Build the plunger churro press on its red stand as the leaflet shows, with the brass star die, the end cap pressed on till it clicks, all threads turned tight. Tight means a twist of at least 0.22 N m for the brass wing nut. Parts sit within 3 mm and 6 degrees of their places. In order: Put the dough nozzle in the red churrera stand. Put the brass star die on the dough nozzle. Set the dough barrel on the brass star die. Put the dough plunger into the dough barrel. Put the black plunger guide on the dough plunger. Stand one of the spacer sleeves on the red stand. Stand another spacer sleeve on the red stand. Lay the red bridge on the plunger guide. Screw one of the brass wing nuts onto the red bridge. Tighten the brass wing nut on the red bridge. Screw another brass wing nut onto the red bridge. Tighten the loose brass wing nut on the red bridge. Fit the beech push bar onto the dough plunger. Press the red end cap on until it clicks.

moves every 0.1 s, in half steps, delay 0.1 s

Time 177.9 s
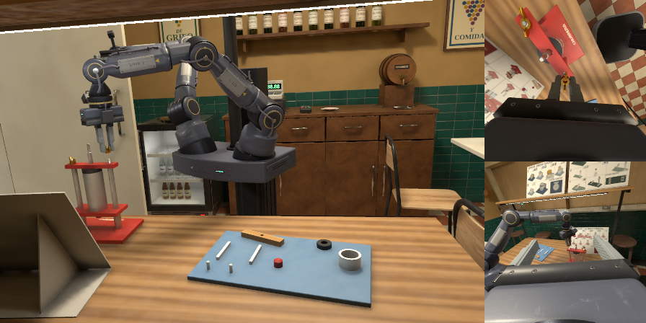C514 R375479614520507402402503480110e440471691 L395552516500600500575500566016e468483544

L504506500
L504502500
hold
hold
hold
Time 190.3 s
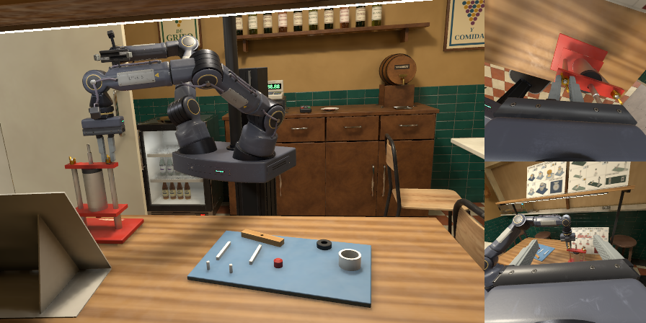C514 R375479614520507402402503480110e439471691 L395559515500600500401500511015e473496526

L502498502500614500500
L502498502500606500535
L502498502500566500500e501514490
hold
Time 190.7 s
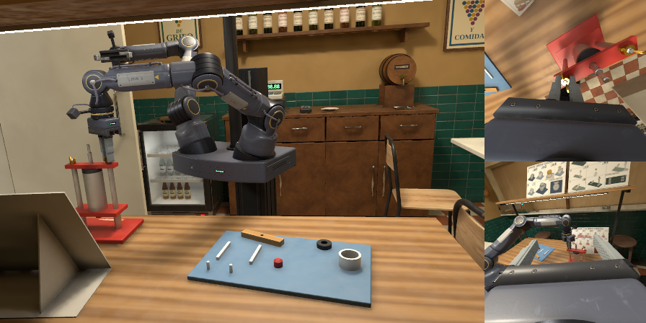C514 R375479614520507402402503480110e439471691 L395559515500600500437500578015e473499524

hold
L504500502500500500500
hold
L504498500500492500500
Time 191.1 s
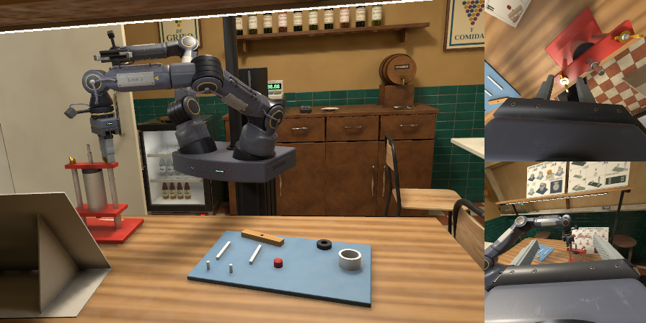C514 R375479614520507402402503480110e439470691 L395559516500600500441500580050e473499524

L504498500500452500500
L502498500500410500500
L502498500500390500500
L502498500500388502500
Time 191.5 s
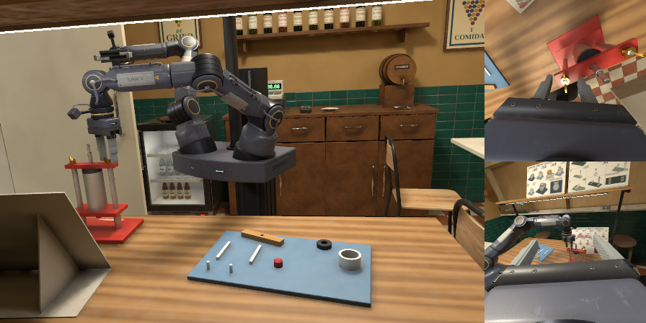C514 R375479614520507402402503480110e439470691 L395559516500600500412500548050e473497525

L504498500500386502500
L504498502500386500500
L502498502500388500500e495492510
L502498500500386500500
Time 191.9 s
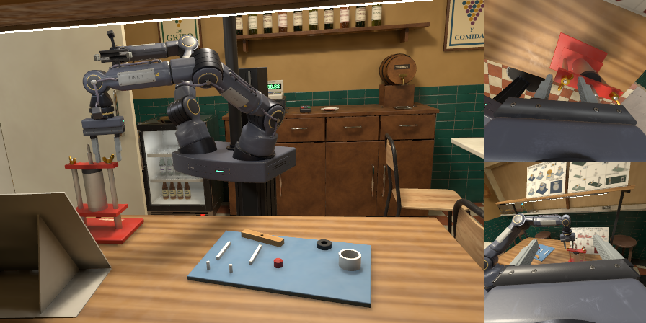C514 R375479614520507402402503480110e439471691 L395559516500600500406500467050e472494528

L504498500500386500500
L504498502500386500500
L502498502500388500500
L502498502500388500500
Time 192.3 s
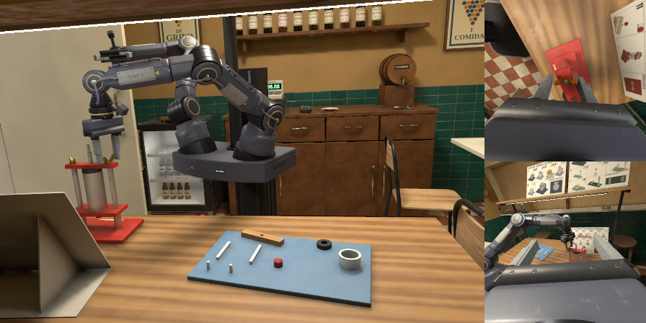C514 R375479614520507402402503480110e439471691 L395559516500600500462500407050e471491531

L502498500500388502500e497492510
L504498500500388502500
L504498500500386500500
L502498502500388500500
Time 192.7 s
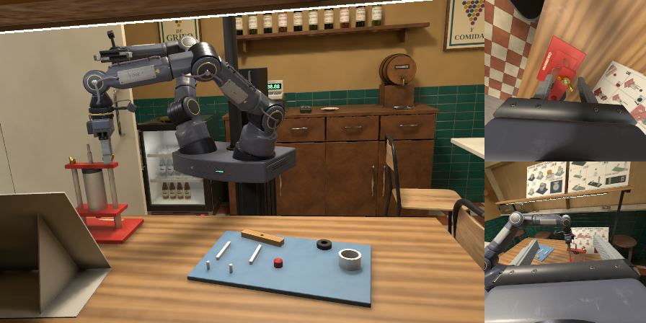C514 R375479614520507402402503480110e440471691 L395559516500600500544500410050e471489534

L502498502500390500500
L504498500500388500500
L504498500500388500500
L504498500500386502500e495492512
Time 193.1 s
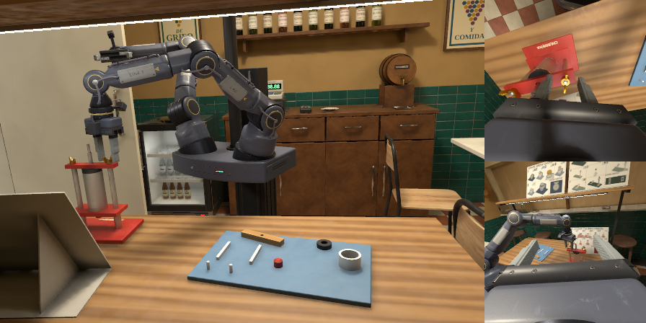C514 R375479614520507402402503480110e440471691 L395559516500600500596500472050e469487538

L502498502500390502500
L502500500500388500500
L502498500500390500500
L504498502500388500500
